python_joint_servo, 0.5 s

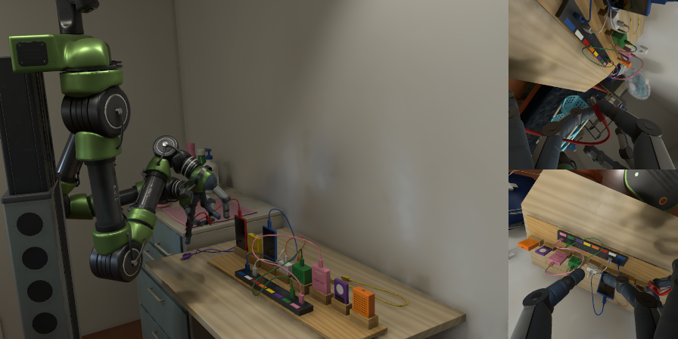R joints -52 -4 141 -67 -111 -117, 378 -75 274, 38 -7 -92, -62 72 -31, 66, tips 0 -21 145, 12 103 128, -12 21 147. L joints 4 -35 134 85 -52 123, 359 49 218, 34 -74 -57, 65 -26 72, 51, tips 0 15 143, 12 -104 128, -12 -2 142. Torso joints 628. Base. Camera 147 -1555 748, 22 95 -23, 97 -23 -5
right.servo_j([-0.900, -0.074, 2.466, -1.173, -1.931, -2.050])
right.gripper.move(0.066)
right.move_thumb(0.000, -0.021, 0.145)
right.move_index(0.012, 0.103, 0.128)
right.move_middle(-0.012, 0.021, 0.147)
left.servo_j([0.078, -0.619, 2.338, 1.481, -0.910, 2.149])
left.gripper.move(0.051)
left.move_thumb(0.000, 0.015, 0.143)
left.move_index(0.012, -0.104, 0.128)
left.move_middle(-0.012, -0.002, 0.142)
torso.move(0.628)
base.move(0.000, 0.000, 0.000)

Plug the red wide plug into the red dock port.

right.servo_j([-1.012, -0.217, 2.456, -0.876, -1.772, -1.518])
left.servo_j([0.072, -0.631, 2.075, 1.821, -0.657, 2.331])
left.gripper.move(0.036)
left.move_thumb(0.000, 0.006, 0.139)
left.move_index(0.012, -0.103, 0.128)
left.move_middle(-0.012, 0.011, 0.135)
